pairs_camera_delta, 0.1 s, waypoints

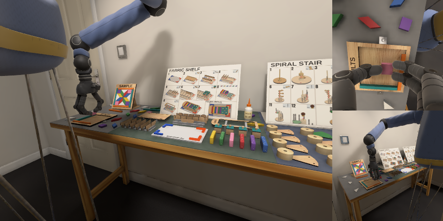R -405 16 814, 6 97 25, -42 25 -87, 22, tips 0 -24 159, 15 20 160, -15 20 160. Camera 254, -5 -96 -26

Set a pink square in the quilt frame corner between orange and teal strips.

position x=-64 y=+18 z=+8 rotation rx=+0.2 ry=+0.6 rz=+0.4 grip=-14 thumb thumb_x=+0 thumb_y=+4 thumb_z=-2 index index_x=+0 index_y=-5 index_z=-2 middle middle_x=+0 middle_y=-3 middle_z=-1
